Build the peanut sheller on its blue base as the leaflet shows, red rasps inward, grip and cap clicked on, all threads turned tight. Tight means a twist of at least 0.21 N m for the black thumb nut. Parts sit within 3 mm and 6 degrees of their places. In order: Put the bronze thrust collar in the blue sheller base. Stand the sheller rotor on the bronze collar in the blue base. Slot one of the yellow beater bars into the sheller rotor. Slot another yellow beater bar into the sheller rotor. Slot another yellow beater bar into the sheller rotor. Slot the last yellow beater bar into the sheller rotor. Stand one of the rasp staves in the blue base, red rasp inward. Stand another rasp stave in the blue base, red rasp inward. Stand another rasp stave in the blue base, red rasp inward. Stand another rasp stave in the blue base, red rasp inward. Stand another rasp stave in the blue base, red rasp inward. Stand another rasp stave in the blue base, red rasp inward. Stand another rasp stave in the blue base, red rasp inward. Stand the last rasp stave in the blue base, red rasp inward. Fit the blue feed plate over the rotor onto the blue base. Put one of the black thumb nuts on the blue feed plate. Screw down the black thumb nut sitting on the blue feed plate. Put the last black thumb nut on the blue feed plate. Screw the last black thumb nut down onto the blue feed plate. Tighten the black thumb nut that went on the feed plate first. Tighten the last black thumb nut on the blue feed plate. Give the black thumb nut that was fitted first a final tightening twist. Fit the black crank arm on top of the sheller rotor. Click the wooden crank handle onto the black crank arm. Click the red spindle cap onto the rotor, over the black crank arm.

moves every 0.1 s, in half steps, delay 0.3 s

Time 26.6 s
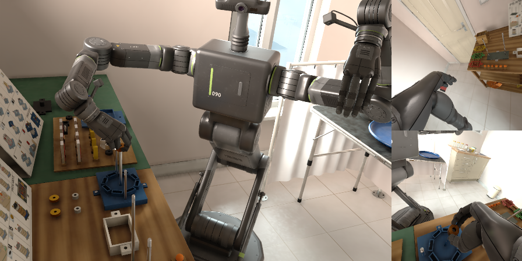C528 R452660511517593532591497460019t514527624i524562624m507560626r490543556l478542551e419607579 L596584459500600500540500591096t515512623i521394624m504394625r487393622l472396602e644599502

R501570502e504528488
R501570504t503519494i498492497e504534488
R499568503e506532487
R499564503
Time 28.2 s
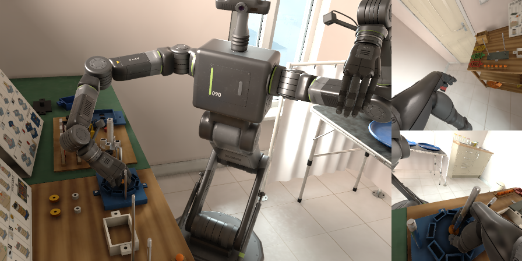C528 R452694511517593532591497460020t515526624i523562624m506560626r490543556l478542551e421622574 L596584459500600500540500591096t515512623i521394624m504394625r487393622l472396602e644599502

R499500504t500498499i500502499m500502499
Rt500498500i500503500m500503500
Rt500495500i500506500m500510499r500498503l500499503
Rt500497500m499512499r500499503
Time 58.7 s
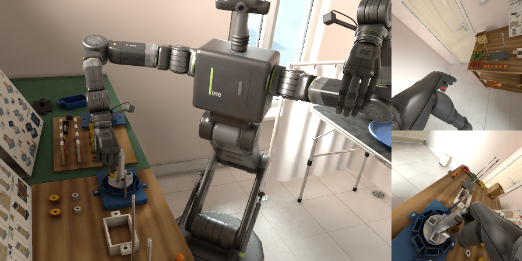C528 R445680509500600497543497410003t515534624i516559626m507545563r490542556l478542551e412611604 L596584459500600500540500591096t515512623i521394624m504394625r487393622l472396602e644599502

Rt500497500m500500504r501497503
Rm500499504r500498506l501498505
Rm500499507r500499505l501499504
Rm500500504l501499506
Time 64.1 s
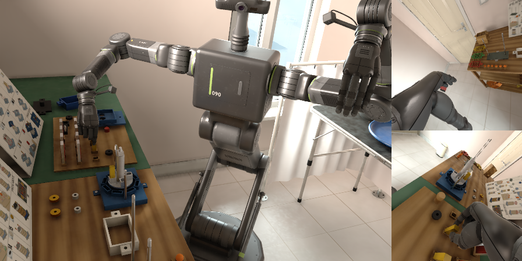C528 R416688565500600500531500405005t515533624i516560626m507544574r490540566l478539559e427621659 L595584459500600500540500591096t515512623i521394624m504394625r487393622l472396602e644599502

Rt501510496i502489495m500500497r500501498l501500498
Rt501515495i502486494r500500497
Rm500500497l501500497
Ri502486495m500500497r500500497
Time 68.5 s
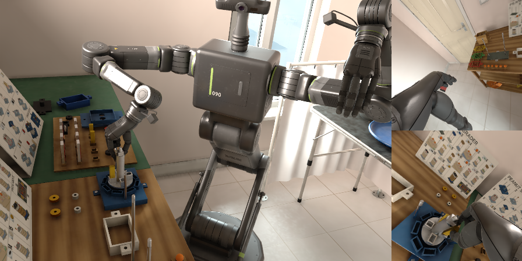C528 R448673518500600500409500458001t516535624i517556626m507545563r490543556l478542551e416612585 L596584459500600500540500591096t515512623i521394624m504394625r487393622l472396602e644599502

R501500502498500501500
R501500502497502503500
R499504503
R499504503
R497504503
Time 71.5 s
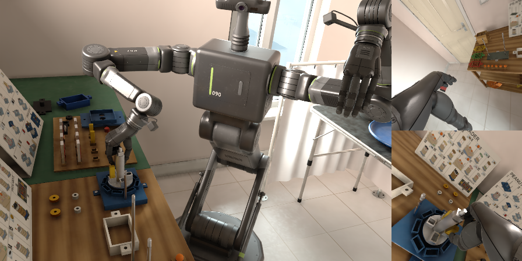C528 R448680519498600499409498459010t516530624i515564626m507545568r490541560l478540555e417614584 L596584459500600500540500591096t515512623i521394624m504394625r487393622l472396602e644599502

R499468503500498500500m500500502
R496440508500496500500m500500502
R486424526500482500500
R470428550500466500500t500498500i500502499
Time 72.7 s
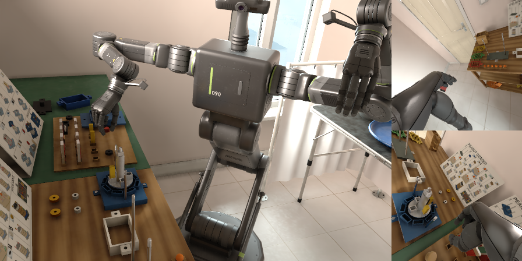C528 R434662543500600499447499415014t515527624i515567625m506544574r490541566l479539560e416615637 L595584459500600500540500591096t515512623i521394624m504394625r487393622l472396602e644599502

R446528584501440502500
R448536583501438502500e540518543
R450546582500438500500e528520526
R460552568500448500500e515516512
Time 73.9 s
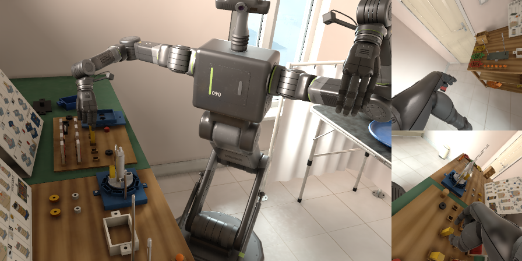C528 R412680580500600500534500406014t515527624i515567625m506544574r490541566l479539560e436626669 L595584459500600500540500591096t515512623i521394624m504394625r487393622l472396602e644599502

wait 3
R501498496
hold
hold
R501500497
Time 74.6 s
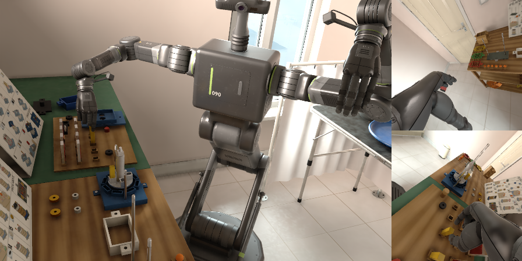C528 R412681580500600500534500406014t515527624i515567625m506544574r490541566l479539560e436626669 L596584459500600500540500591096t515512623i521394624m504394625r487393622l472396602e644599502

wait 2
R499518498500498500500
R499536498
R499538498500498500500
R499526498
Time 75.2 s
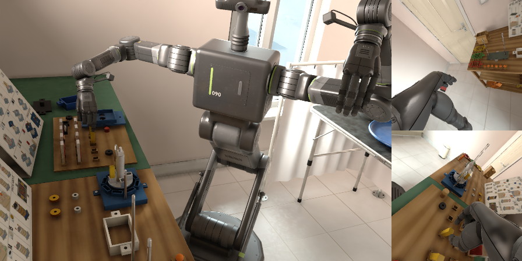C528 R412681579500600500534500406014t515527624i515567625m506544574r490541566l479539560e436626669 L596584459500600500540500591096t515512623i521394624m504394625r487393622l472396602e644599502

R499514498
hold
hold
Rt500503500i499499500
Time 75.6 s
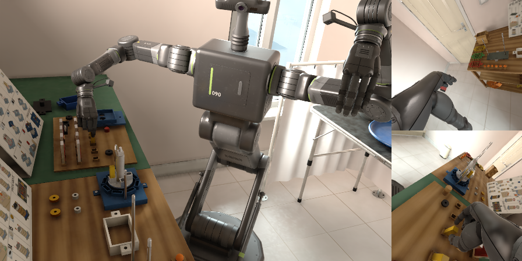C528 R412687579500600500535500406014t515527624i515567625m506544574r490541566l479539560e435625668 L595584459500600500540500591096t515512623i521394624m504394625r487393622l472396602e644599502

Rt500505500i500497500
Rt500505500
Rt500504500i500496500
Rt500504500i500496500
hold
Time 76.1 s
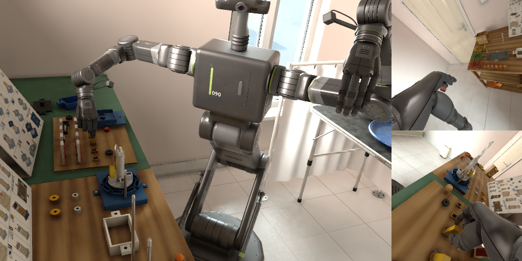C528 R412688579500600500535500406012t515529624i515566625m506544574r490541566l479539560e435625668 L596584459500600500540500591096t515512623i521394624m504394625r487393622l472396602e644599502

Rt500504500i500496500
Rt500504500i500496500
Rt500504500i500496500
Rt500502499i500498499
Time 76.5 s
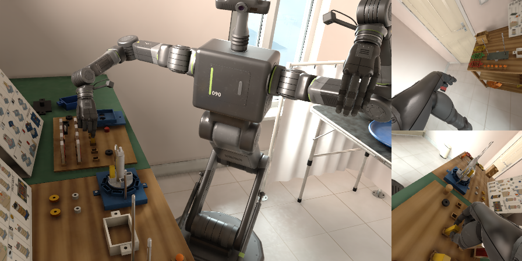C528 R412688579500600500535500406004t515534624i515562625m506544574r490541566l479539560e435625668 L596584459500600500540500591096t515512623i521394624m504394625r487393622l472396602e644599502

Rt501507497i501493497m500500498r500500498l500500498
Rt501512495i502488495m500500497r500500497
Rt501514495i502487495l501500497
Rt501513496i502488496m500500497r500500497l501501497
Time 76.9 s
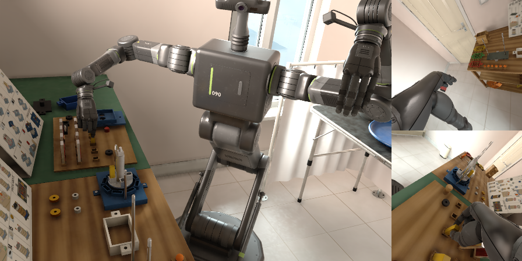C528 R412688579500600500535500406001t515536625i516560626m506544574r490541566l479539560e435625668 L596584459500600500540500591096t515512623i521394624m504394625r487393622l472396602e644599502

Rm500500497r500500497
Rm500500497l500500498
Rm500500497r500500497l500500498
hold
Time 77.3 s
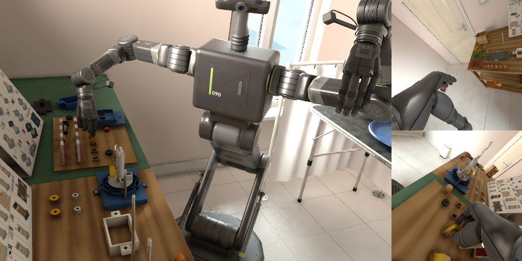C528 R412688579500600500535500406000t515537624i516558625m506544571r490540563l479539557e435625668 L595584459500600500540500591096t515512623i521394624m504394625r487393622l472396602e644599502

R499496498t502512496m500500497r500501497l500501498
R499492498
R502486499
R502482499m500500497r500501498l500501498
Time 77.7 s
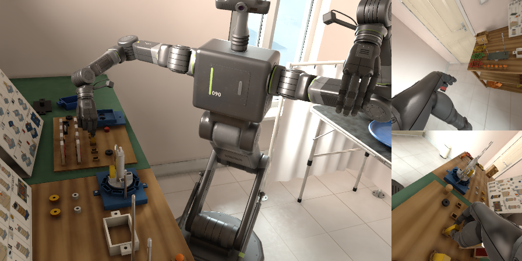C528 R412688579500600500535500406000t515537624i516559625m506544568r490540559l479540554e435625668 L595584459500600500540500591096t515512623i521394624m504394625r487393622l472396602e644599502

R500466500
R499444498e506508506
R503426495500498500500e503506503
R507420489500494500500m500501499r500501499
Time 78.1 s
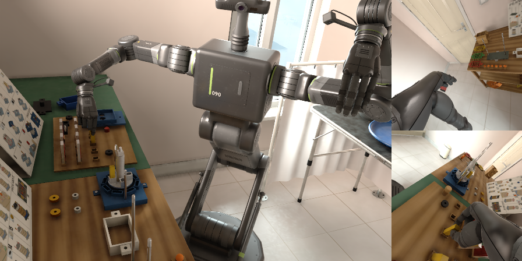C528 R412685579500600500535500406000t515537624i516559625m506544565r490542557l478541552e435625668 L595584459500600500540500591096t515512623i521394624m504394625r487393622l472396602e644599502

R517422469499480498500
R535426440500462500500
R548430412502446499500
R558436396502436499500
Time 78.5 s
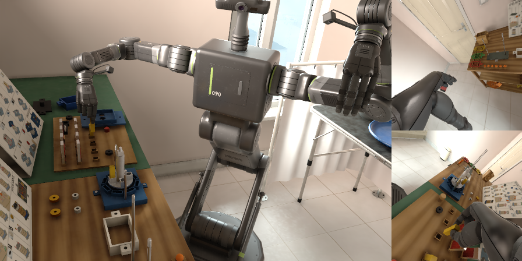C528 R413671578499600499538500407000t515537624i516559625m507545563r490542556l478541551e435626668 L596584459500600500540500591096t515512623i521394624m504394625r487393622l472396602e644599502

R562444390502430499500
R565448387500428500500
R566454389500428500500
R568456388500428500500e473444334
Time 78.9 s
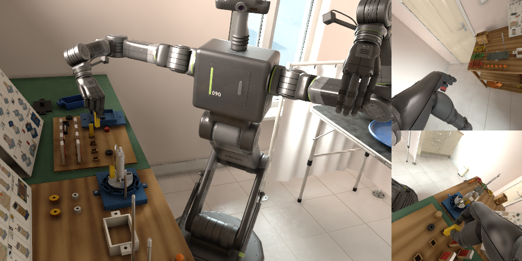C528 R422657560500600500570500429000t515537624i516559625m507545563r490543556l478541551e423619652 L595584459500600500540500591096t515512623i521394624m504394625r487393622l472396602e644599502

R569462386500428500500e491446330
R568464384500426500500e511452321
R569472386500426500500e531466318
R570478388500426500500e552474324
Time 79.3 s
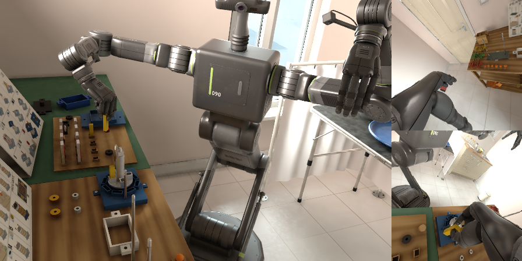C528 R436648538500600500596500472000t515537624i516559625m507545563r490543556l478541551e413609621 L595584459500600500540500591096t515512623i521394624m504394625r487393622l472396602e644599502

R562494401498436501500e559488345
R546512425498450501500e558498383
R529540454498468501500
R513574481
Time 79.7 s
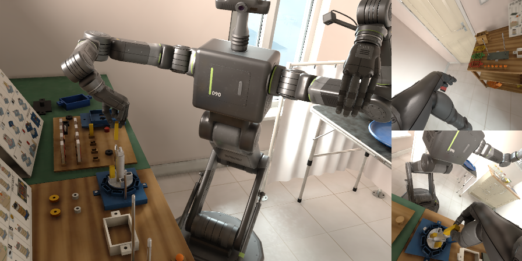C528 R449643514500600500597500524000t515537624i516559625m507545563r490543556l478541551e418601584 L595584459500600500540500591096t515512623i521394624m504394625r487393622l472396602e644599502

R499600498
R497604503500500500500e496548499
R499590503e500536494
R501566502
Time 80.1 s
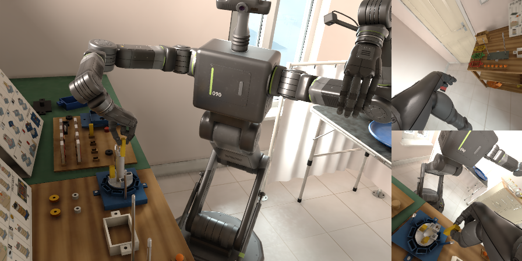C528 R455654505500600500591500542000t515537624i516559625m507545563r490543556l478541551e426603567 L596585459500600500540500591096t515512623i521394624m504394625r487393622l472396602e644599502

R501538502
R499520504
R499508504
R499502503
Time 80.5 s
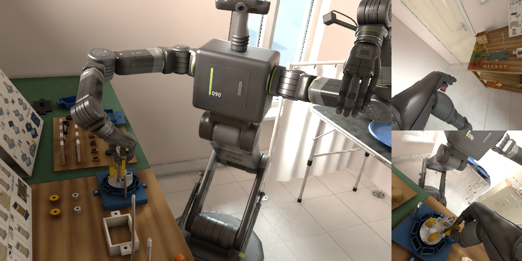C528 R454671505500600500591500542000t515537624i516559625m507545563r490543556l478541551e426612566 L596584459500600500540500591096t515512623i521394624m504394625r487393622l472396602e644599502

hold
R499500503
R499500503
hold
hold
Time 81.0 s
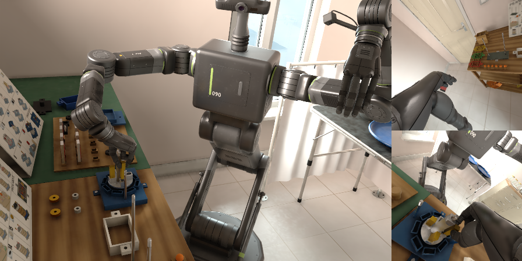C528 R454673505500600500591500542000t515537624i516559625m507545563r490543556l478541551e425613566 L596584459500600500540500591096t515512623i521394624m504394625r487393622l472396602e644599502

hold
hold
hold
R499498504
R500498506
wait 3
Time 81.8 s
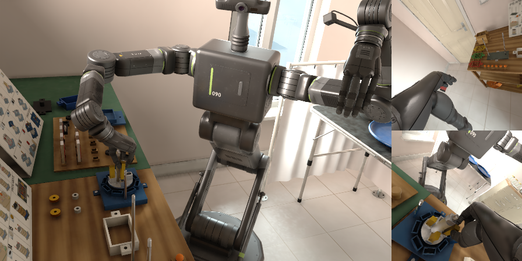C528 R454673505500600500591500542000t515537624i516559625m507545563r490543556l478541551e425613566 L596584459500600500540500591096t515512623i521394624m504394625r487393622l472396602e644599502

R496502501503498497500
R494506500504496494500
R496506499504496494500
R500504500
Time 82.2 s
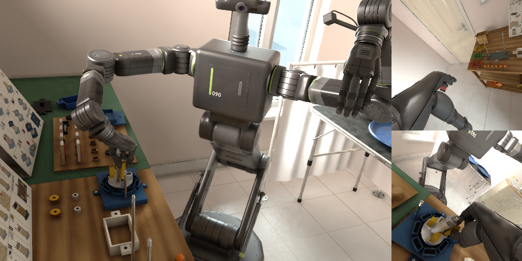C528 R454673506500600500591500542000t515537624i516559625m507545563r490543556l478541551e425613567 L596584459500600500540500591096t515512623i521394624m504394625r487393622l472396602e644599502

R503504501
R501504502
R501504502
R501504502
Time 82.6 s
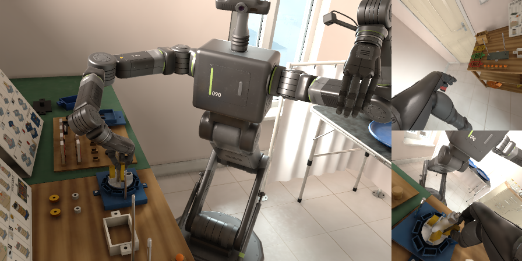C528 R454675505503600503590496544000t515537624i516559625m507545563r490543556l478541551e426615565 L596584459500600500540500591096t515512623i521394624m504394625r487393622l472396602e644599502

R501510502
R499514503
R499510503
R499502503
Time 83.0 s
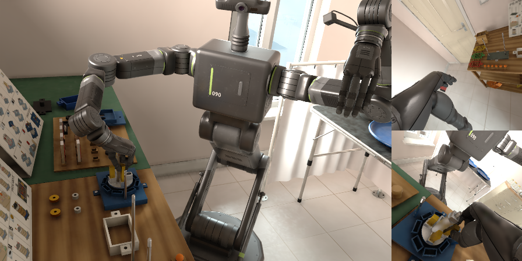C528 R454676505503600503590496544000t515537624i516559625m507545563r490543556l478541551e427616564 L596584459500600500540500591096t515512623i521394624m504394625r487393622l472396602e644599502

hold
hold
R499508503
R499516503500504500500
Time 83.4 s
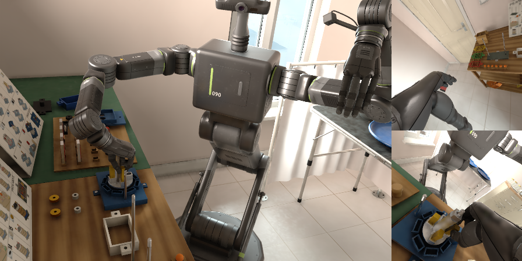C528 R454678505503600503590496544000t515537624i516559625m507545563r490543556l478541551e427617564 L596584459500600500540500591096t515512623i521394624m504394625r487393622l472396602e644599502

R494514500500520500500e492502513
R489504499500538500500e482496527
R485498501500548500500e475496538
R483500499500550500500e474500542
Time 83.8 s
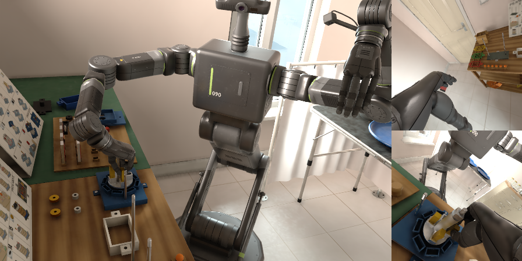C528 R454680505503600503591496542000t515537624i516559625m507545563r490543556l478541551e427618564 L596584459500600500540500591096t515512623i521394624m504394625r487393622l472396602e644599502

R480504498500550500500e475500544
R485500499500548500500e477498544
R491498503500532500500e485498530
Re494500513
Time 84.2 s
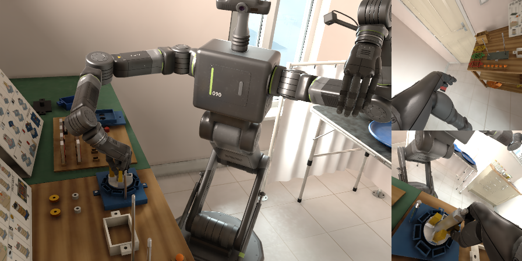C528 R452680505503600502599497511000t515537624i516559625m507545563r490543556l478541551e422617571 L596584459500600500540500591096t515512623i521394624m504394625r487393622l472396602e644600502

hold
hold
hold
Rt501506498i501494498
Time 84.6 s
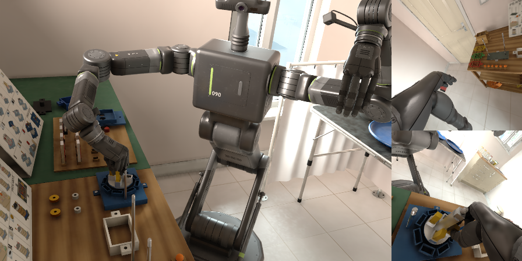C528 R450680505504600501600497493000t515537624i516559625m507545563r490543556l478541551e419617577 L596584459500600500540500591096t515512623i521394624m504394625r487393622l472396602e644599502

Rt499500500i500499500
Rt500499500i500501500
Rt500498500i500502500
Ri500502500
Rt500498500i499502500
hold
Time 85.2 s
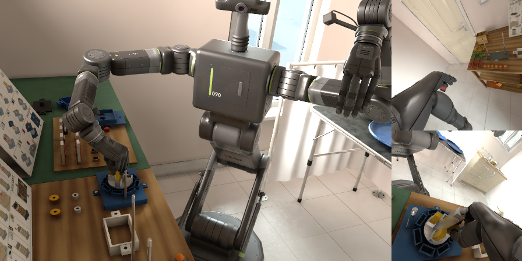C528 R450680505504600501600497493003t515535624i516560625m507545563r490543556l478541551e419617577 L596584459500600500540500591096t515512623i521394624m504394625r487393622l472396602e644600502

R501498502t500497500i500501500m500500502r500499502l500499501
Rt500497500m500498506r500497503l501497503
Ri500501500m500499505r500498506l501498505
R501482502t500498500m500499507r500499504
R501452502m500501504r500500503
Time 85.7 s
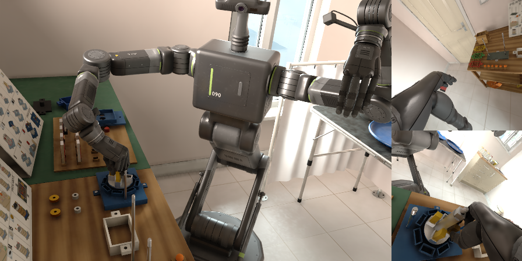C528 R450680505504600501600497493006t515533624i515562625m507545563r490542556l478541551e419617577 L596584459500600500540500591096t515512623i521394624m504394625r487393622l472396602e644600502

R499420503m500501504r500500502l500501503
R497398505500502500500m500500502e498454511
R491398522500508500500t500496500i499504500m499500502r500500502l500500503e490450533
R477412550500518500500r500500502
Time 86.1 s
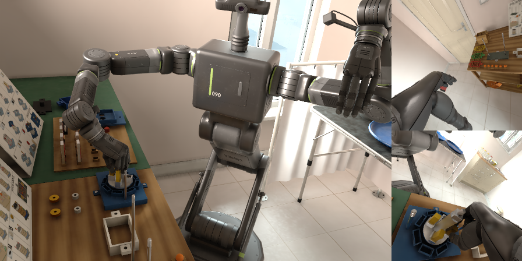C528 R450676505504600501600497493009t515530624i515563625m507544570r490540561l479539556e419615578 L595584459500600500540500591096t515512623i521394624m504394625r487393622l472396602e644600502

R462436580500528500500i500503500m500500502
R449456604500538500500r500500502
R442474617500544500500m500499501
R440488624500546500500
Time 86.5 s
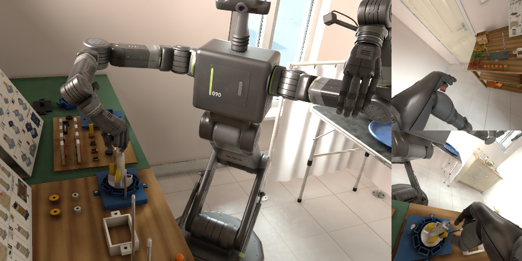C528 R448657509503600501599497487013t515527624i515566625m506544573r490540564l479539559e417607585 L596585459500600500540500591096t515512623i521394624m504394625r487393622l472396602e644600502

R440498622501544502500
R442506621503544501500
R441512619503544501500
R442520621503544501500
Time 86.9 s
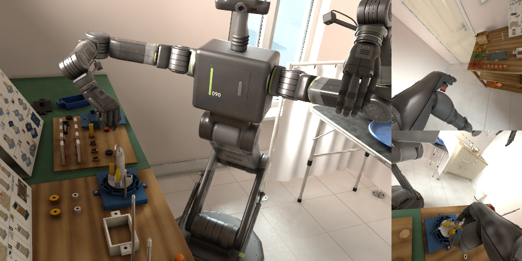C528 R437651531503600499591497459014t515526624i515567625m506544575r491540566l479539559e412608615 L595584459500600500540500591096t515512623i521394624m504394625r487393622l472396602e644599502

R443528619501544502500e560546627
R444534616503544501500e568550614
R445540613502542499500
R446548609502540499500
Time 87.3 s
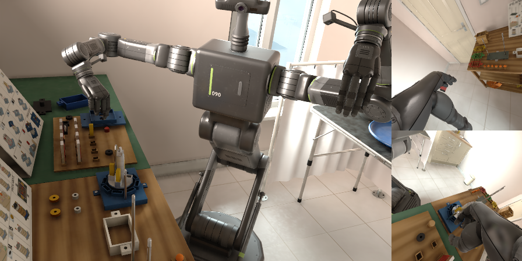C528 R425654556501600499574498433014t515526624i515567625m506544575r491540566l479539559e419616645 L595584459500600500540500591096t515512623i521394624m504394625r487393622l472396602e644599502

R450564601503538501500
R457572586503534501500
R467574564503524501500e546522537
R481566536501514502500e528516520
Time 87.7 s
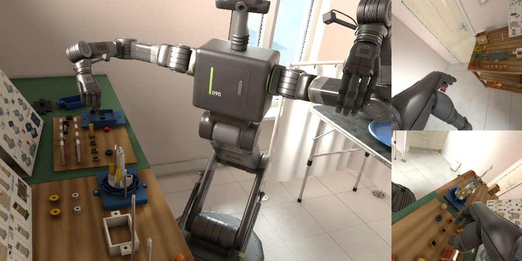C528 R414662580501600499551498414014t515526624i515567625m506544575r491540566l479539559e434626666 L595584459500600500540500591096t515512623i521394624m504394625r487393622l472396602e644599502

R491546511e511508507
R498526501e503502501
R499510498
R501504497
